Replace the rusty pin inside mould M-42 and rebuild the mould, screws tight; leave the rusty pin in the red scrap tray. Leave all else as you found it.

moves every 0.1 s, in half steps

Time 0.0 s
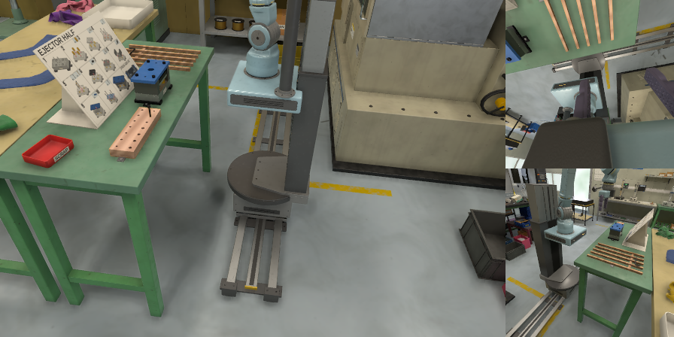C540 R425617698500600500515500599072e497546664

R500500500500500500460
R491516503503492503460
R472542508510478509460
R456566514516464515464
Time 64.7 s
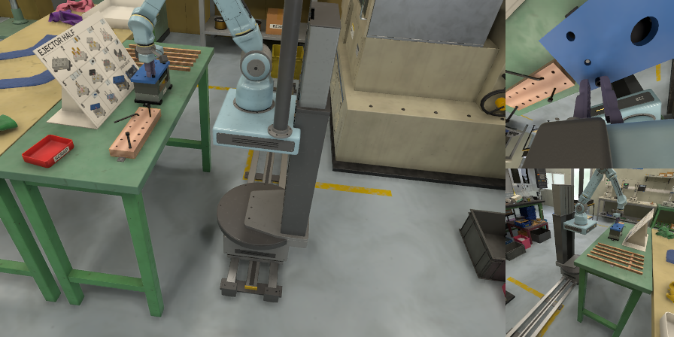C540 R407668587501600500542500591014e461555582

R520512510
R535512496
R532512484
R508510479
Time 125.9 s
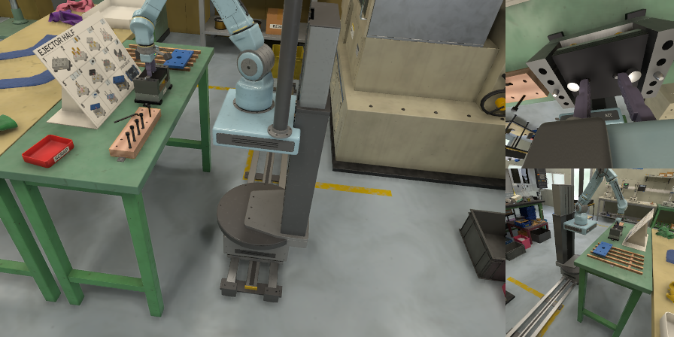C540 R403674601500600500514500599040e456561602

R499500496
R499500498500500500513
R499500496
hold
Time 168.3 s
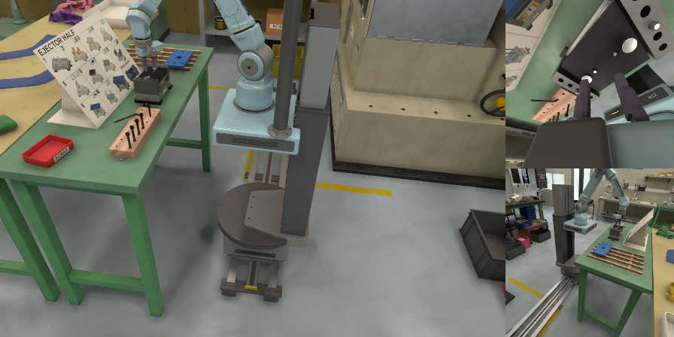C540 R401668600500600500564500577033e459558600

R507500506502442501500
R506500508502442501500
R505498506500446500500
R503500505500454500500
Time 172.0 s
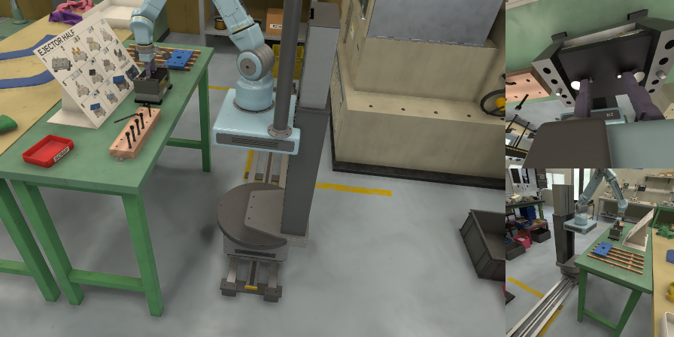C540 R402673601500600500514500599043e457561605

R500486500
R500484500
R500484500
R501492502
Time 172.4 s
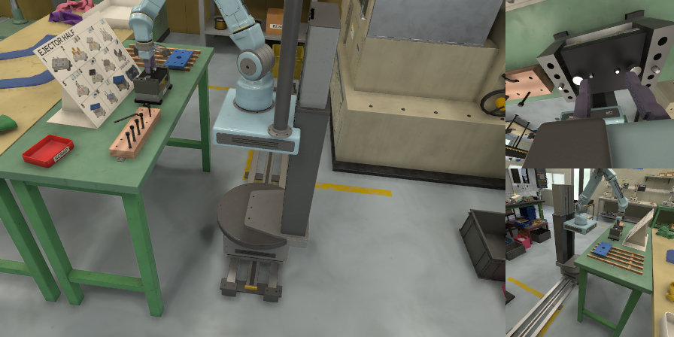C540 R402670601500600500514500599047e458560605

R502500501
hold
R500500500
hold
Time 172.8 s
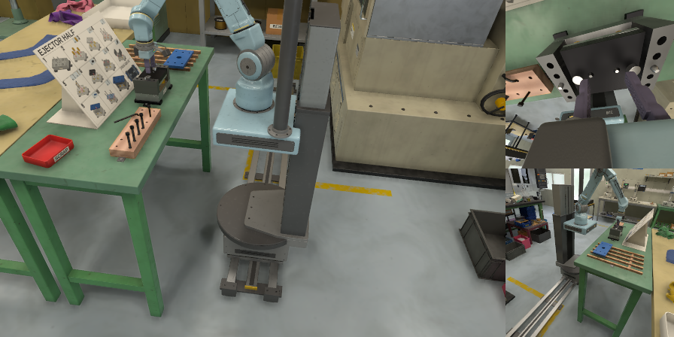C540 R402670601500600500514500599047e459560604

R500498500500502500479
R497492495500516500500
R495488490500534500500
R495490490500550500500e500496487
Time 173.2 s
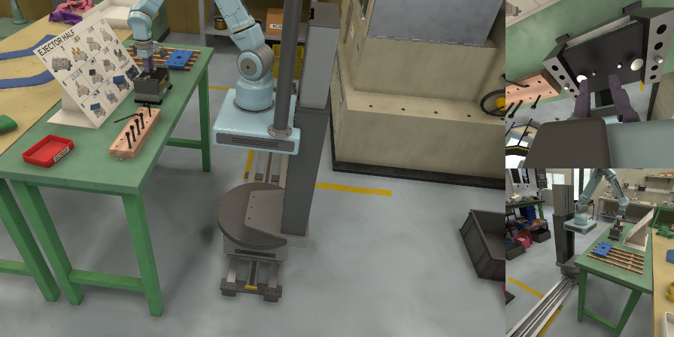C540 R401669599500600500531500595026e459559603

R495494494500560500500
R497498497500564500500
R495500494500564500500
R495502496500564500500
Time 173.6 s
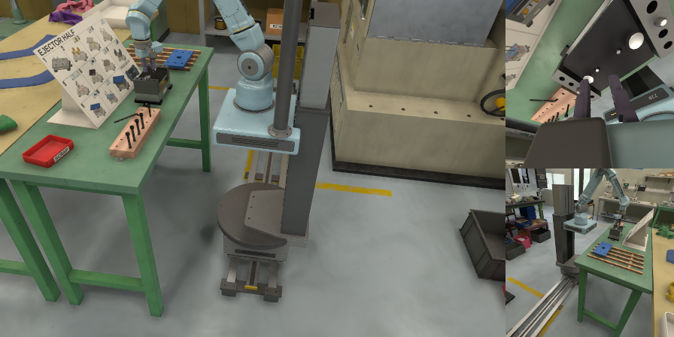C540 R401668598500600500572500569026e458558599

R495502496500564500500
R495500496500564500500
R495500496500564500500
R495500496500562500500
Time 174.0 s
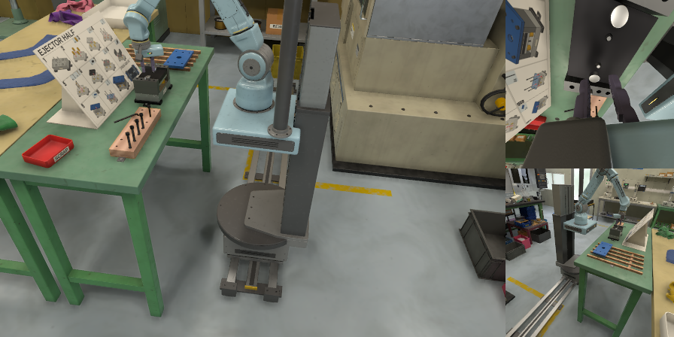C540 R399668598501600500596499527026e457558594

R495500496499562502500
R495500496499558502500
R497502497498550499500
R496502499498530499500
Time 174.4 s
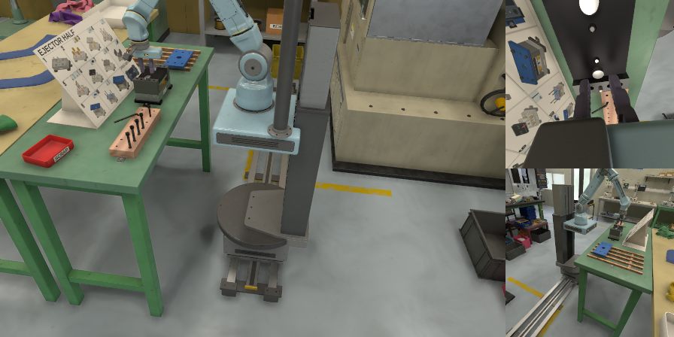C540 R398669597500600500599500487026e455559590

R498500499500510500500
hold
hold
R501510498515498498500
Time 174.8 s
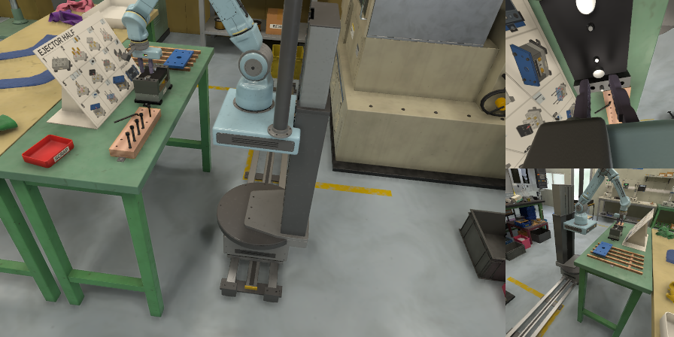C540 R398669597500600501599500486026e455559590

R501518496528498496500
R500520494522500496500
R502516501
R503514503
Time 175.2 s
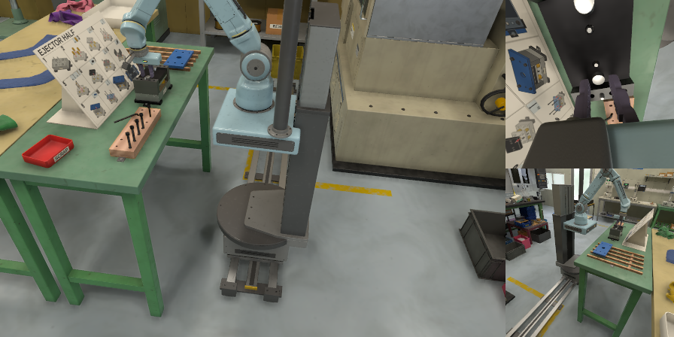C540 R399673596502599514599500486026e452561582

R502512501
R504508501
R504502501
hold
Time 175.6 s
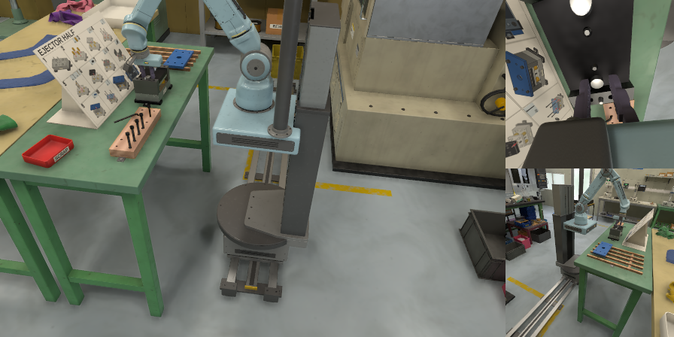C540 R399674597502599514599500486026e451561583

hold
R501500498500500500493
R502500499
hold
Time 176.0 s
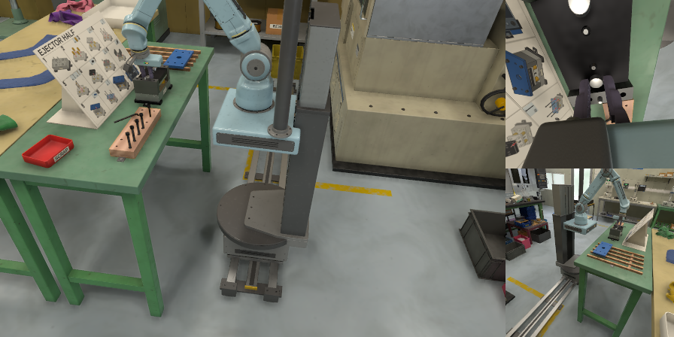C540 R400674596502599514599500486019e451561582

hold
R500500500500500500481
hold
hold
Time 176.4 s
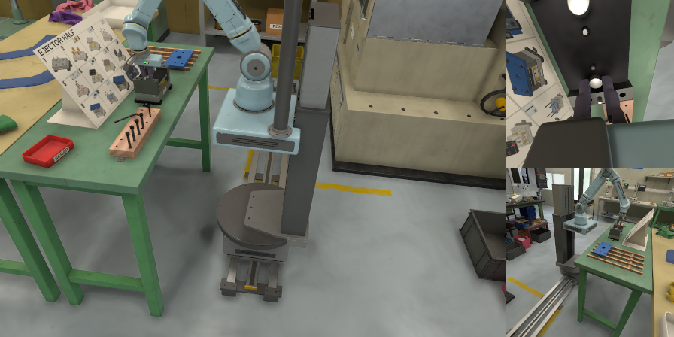C540 R400674596502599514599500486017e451561582

hold
hold
hold
R499500502493500502500
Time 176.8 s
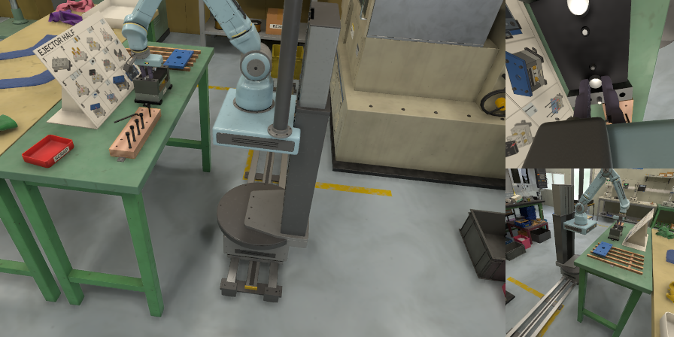C540 R400674596502599513599500486016e451561582

R499498502484500504500
R499496502480500503500
R499494502483500501500
R499492502491500502500e509498526
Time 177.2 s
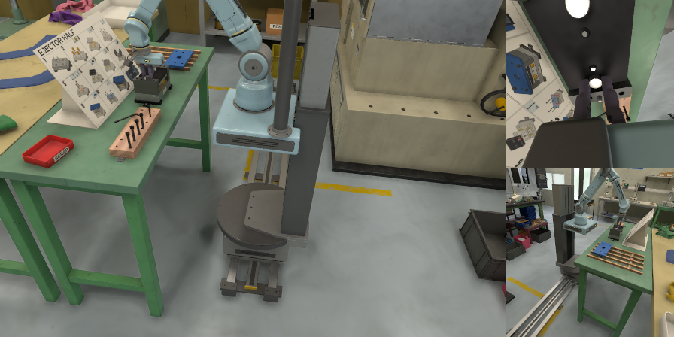C540 R400674597501600500599499486016e453560590

R500492500
R500494500
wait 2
R500494500
R500490500
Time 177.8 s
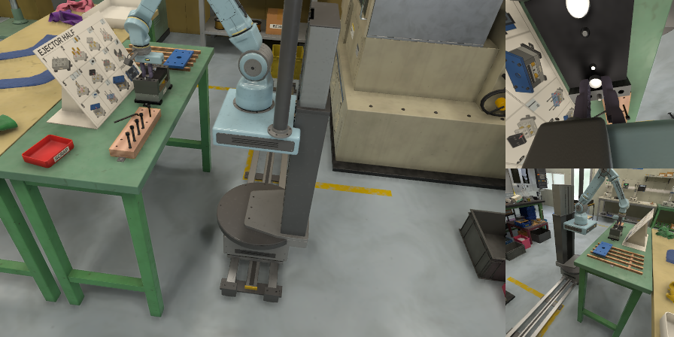C540 R400673597500600500599500486016e454560591

R500486500
R498484499
R493480496
R486480490
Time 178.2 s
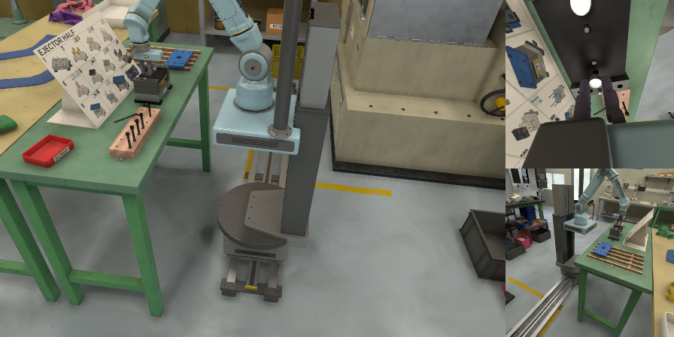C540 R399669596500600500599500486016e455559590

R472486481
R463496476
R465504477
R475508484
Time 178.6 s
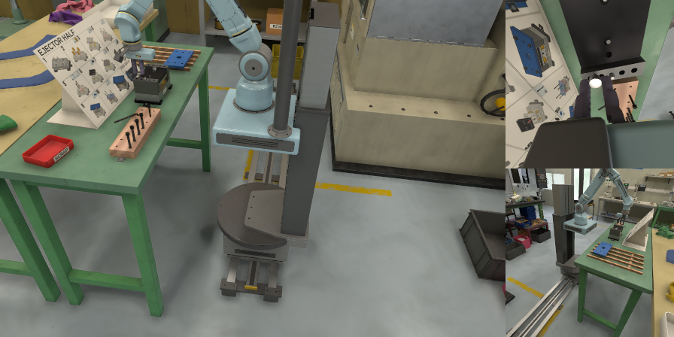C540 R392668592500600500599500486016e452561588

R488506492
hold
R500500500
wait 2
R500504500
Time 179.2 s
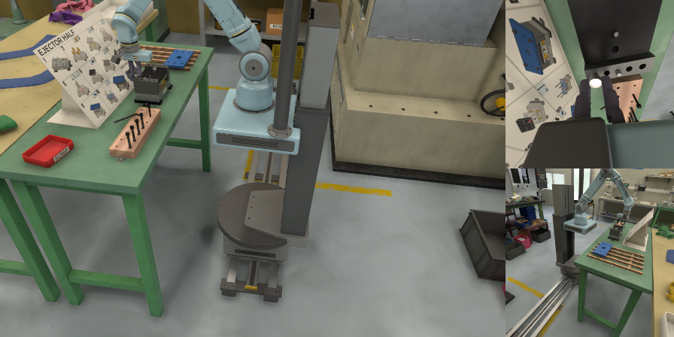C540 R391669591500600500599500486016e450562588

R500510500
R500512500
R500512500
R500510500
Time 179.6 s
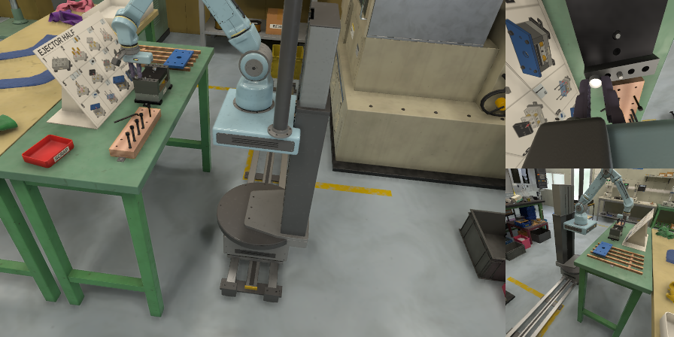C540 R391671591500600500599500486016e449563588

hold
hold
R500500500500500500510
R498500501500500500508
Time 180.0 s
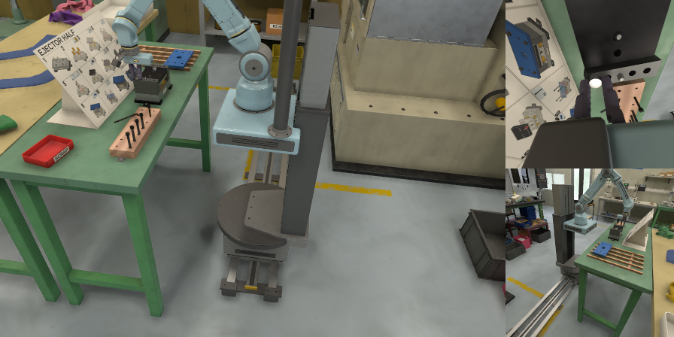C540 R391672591500600500599500486017e449563588

hold
hold
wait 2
R498500499
hold
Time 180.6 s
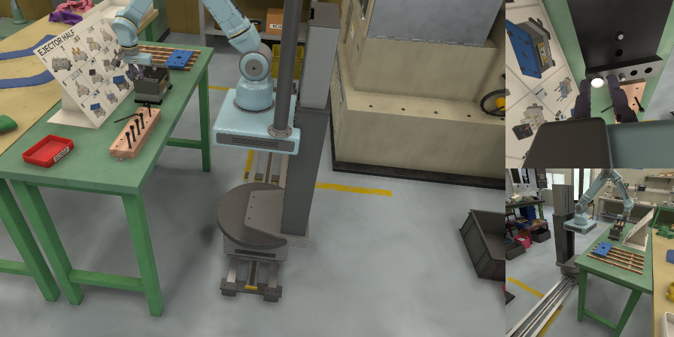C540 R390672591500600500599500486024e448563588

R500500500
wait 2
R501470498
R502444494500496500500
R508450479500484500500
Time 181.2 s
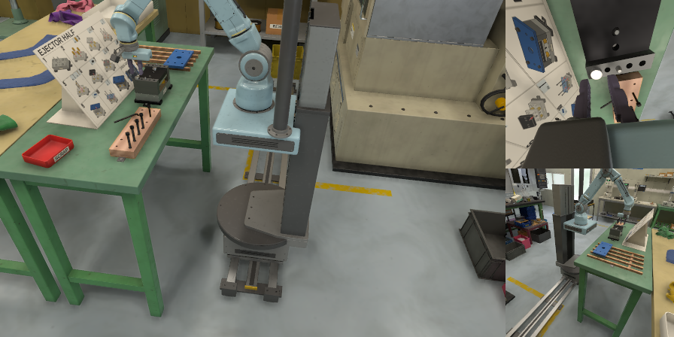C540 R390666590500600500599500487024e452561587

R511472462500472500495
R516488440500458500500
R522496427500448500500
R523500421500444500500
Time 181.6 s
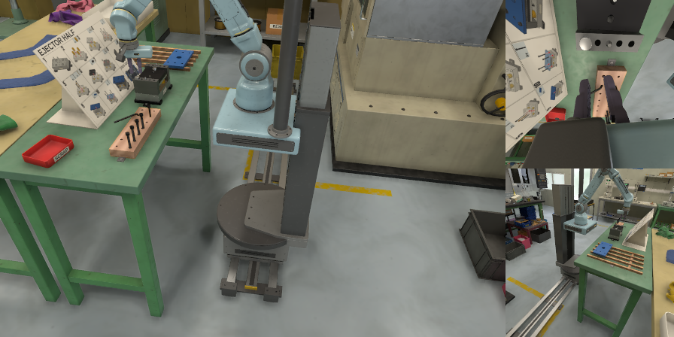C540 R393662580500600500599500512019e456558584

R524500420500442500500
R525500418500442500500
R524500420501442498500
R524500420501442498500e500500485
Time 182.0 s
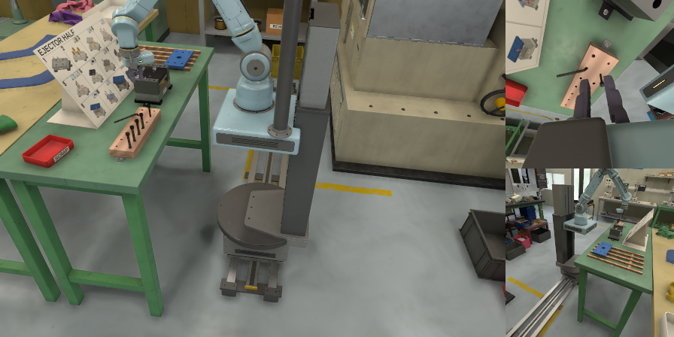C540 R399662561500600500582500558019e458557579

R524500420500444500500
R524502420500442500500
R524500420500442500500
R523500423500444500500
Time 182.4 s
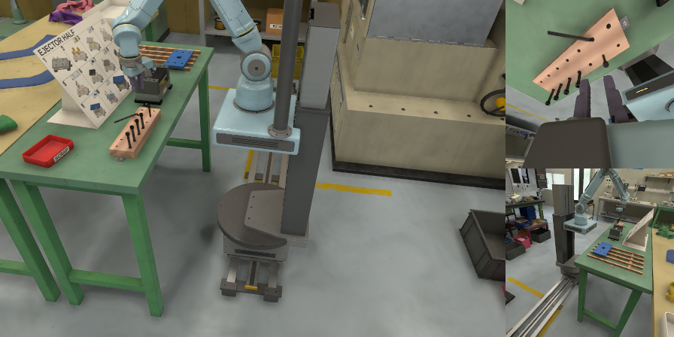C540 R404662543500600501549499587019e457557575

R522502427500446500500
R518510441500454500500
R513522456500466500500
R508536473500482500500
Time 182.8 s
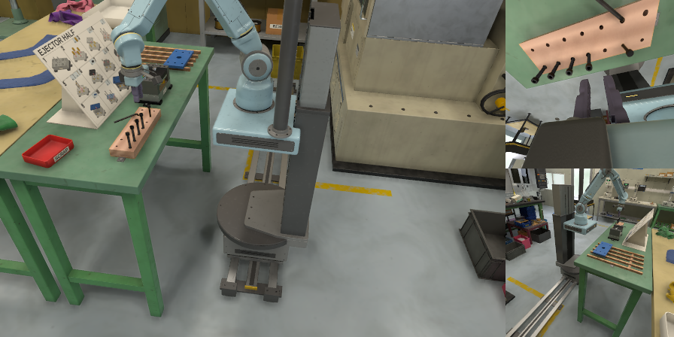C540 R408664530500600501516499599019e455559570

R505544485
R502530494
hold
hold
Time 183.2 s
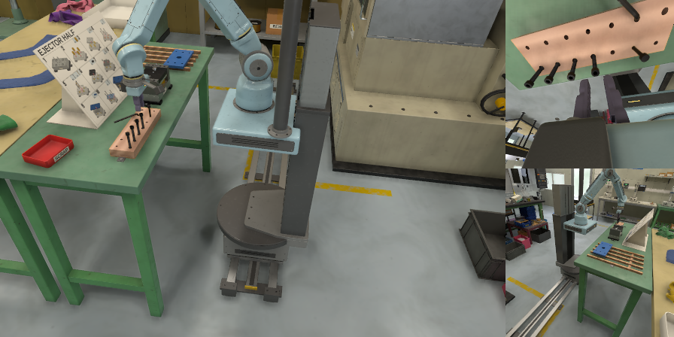C540 R409670527500600501514499599019e451562568

hold
R500510500
R500522500
R500528500
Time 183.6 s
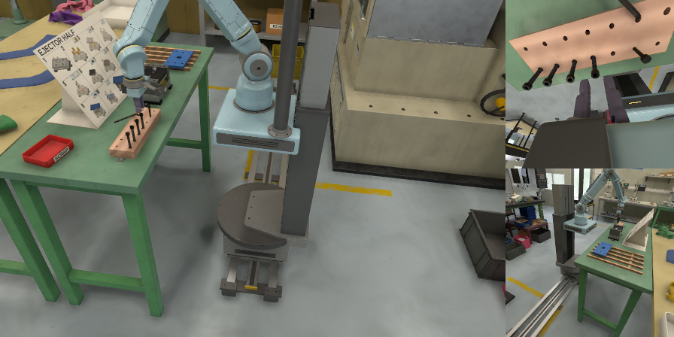C540 R409673528500600501514499599019e450563567

R500526500
R500528500
R500534500
R500532500
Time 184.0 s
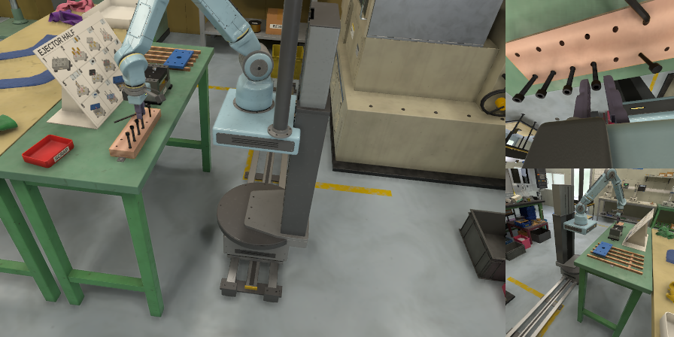C540 R409679528500600501514499599019e446566565

R500528500
R499524502
R499520502
R501510502
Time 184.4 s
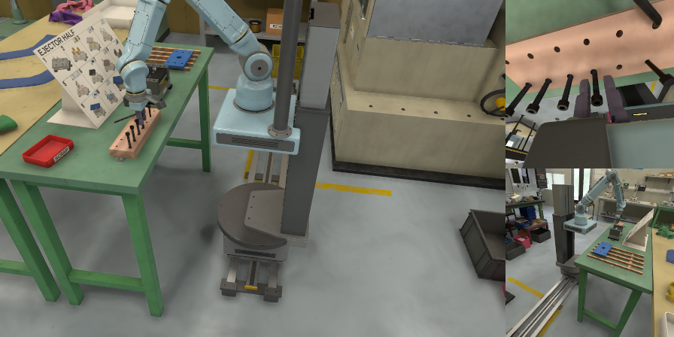C540 R409685528500600501514499599019e444569563

R501502502
hold
R499500502
R499500502498500499481
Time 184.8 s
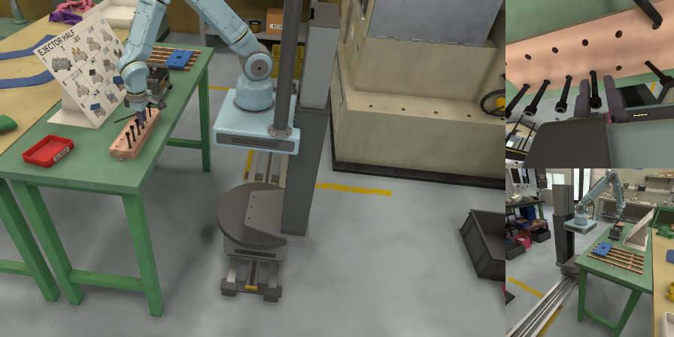C540 R409685528500600501514499599019e444569564

hold
hold
hold
hold
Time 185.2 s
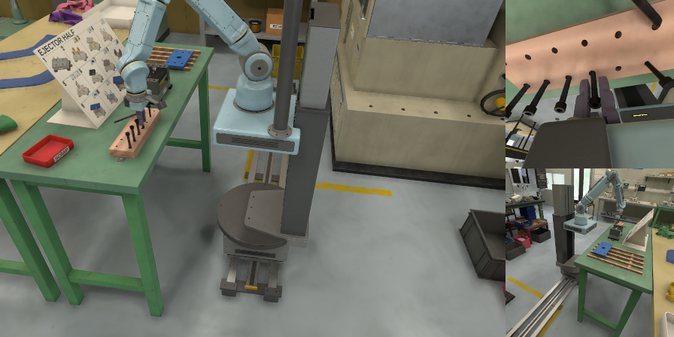C540 R409685528500600500514500599012e443569564

hold
hold
hold
R500476500
R500450500e523478520
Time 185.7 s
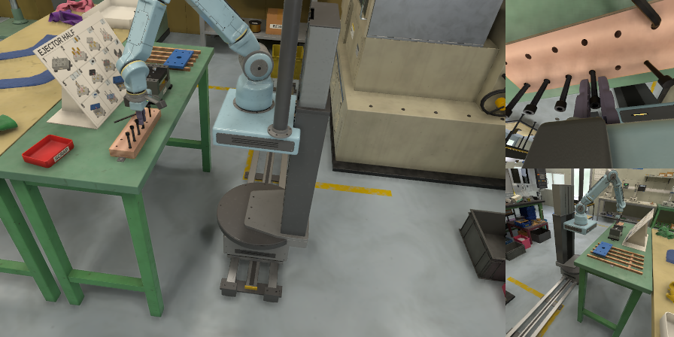C540 R409683528500600500514500599012e444568565

R500432500e532470524
R500424500e539468522
R500410500e549464523
R500402506e554464522
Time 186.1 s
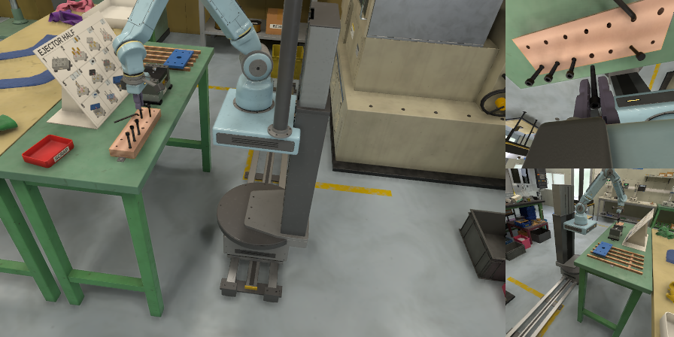C540 R409666528500600500514500599012e453560570

R497410530e553466531
R494430557
R489462584
R489488599
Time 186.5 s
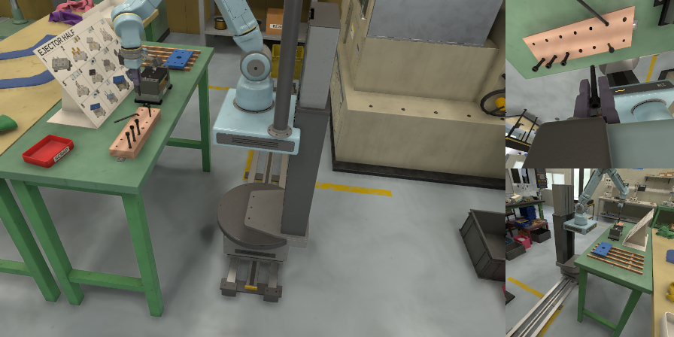C540 R408651540500600500514500599012e464554578

R487500607
R487502607
R487502607
R489500605
